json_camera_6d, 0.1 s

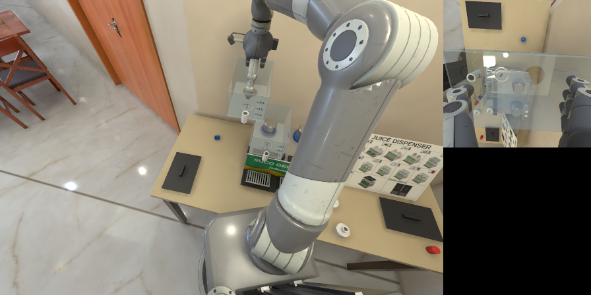R 121 -275 720, -1 57 82, 22 -80 55, 152, tips 0 -98 170, 30 103 172, 0 103 172, -30 103 172. Base. Camera 921, 0 -57 -82
{"arm": {"position": [0.121, -0.275, 0.720], "rotation": [-0.976, -0.184, 0.119, 0.219, -0.803, 0.554], "gripper": 0.152, "thumb": [0.000, -0.098, 0.170], "index": [0.030, 0.103, 0.172], "middle": [0.000, 0.103, 0.172], "ring": [-0.030, 0.103, 0.172]}, "base": [0.000, 0.000, 0.000]}

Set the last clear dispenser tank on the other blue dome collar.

{"arm": {"position": [0.169, -0.269, 0.695], "rotation": [-0.975, -0.184, 0.125, 0.222, -0.800, 0.558], "gripper": 0.152, "thumb": [0.000, -0.120, 0.156], "index": [0.030, 0.116, 0.164], "middle": [0.000, 0.116, 0.164], "ring": [-0.030, 0.116, 0.164]}, "base": [0.000, 0.000, 0.000]}
